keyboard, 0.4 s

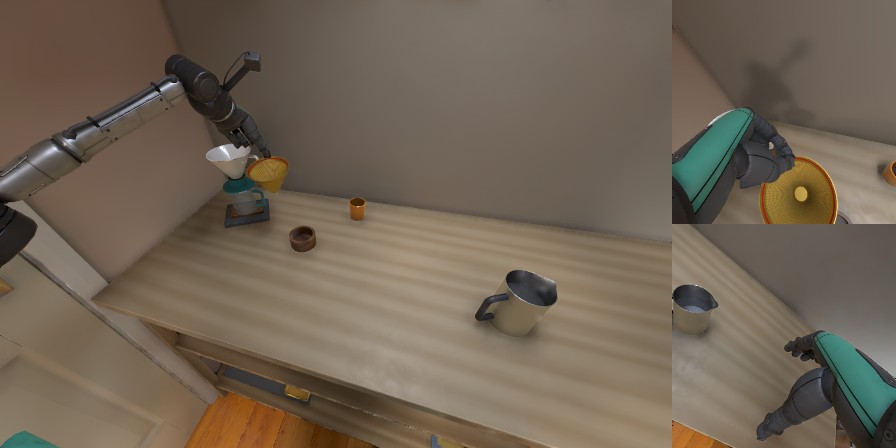R 498 247 92, 0 100 0, 26 0 96, 96, tips 15 -12 123, 21 106 124, 4 106 125, -13 107 122, -28 104 102. L -184 242 580, 39 91 11, 37 -4 -93, 0, tips 14 -42 124, 17 -55 125, 7 -45 63, -10 -43 56, -22 -42 51. Base. Head 15 33. Camera 479, -2 64 77, 100 4 0

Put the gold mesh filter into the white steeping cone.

L> a62 r63 w34 q13
